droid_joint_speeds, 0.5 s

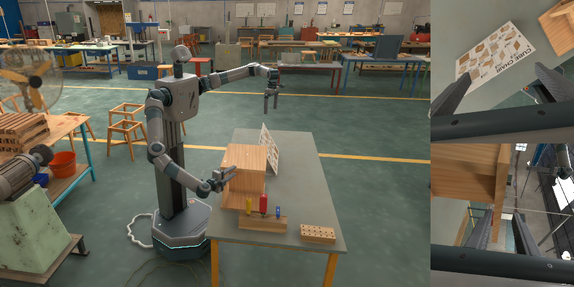R joints 55 42 -75 55 -11 76 -22, 678 -204 317, 4 100 -1, 2 1 100, 40. L joints 111 65 -102 105 -79 95 40, 554 423 488, 0 0 -100, 0 -100 0, 128. Torso joints 889. Base. Camera 1539 -1425 1220, -57 70 -44, 78 63 -1

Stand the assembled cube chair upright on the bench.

[-0.01, -0.02, 0.01, -0.05, 0.00, 0.03, -0.03, 0.69, 0.00, 0.00, 0.00, 0.00, 0.00, 0.00, 0.00, 0.00, 0.000, 0.000, 0.000, 0.000]
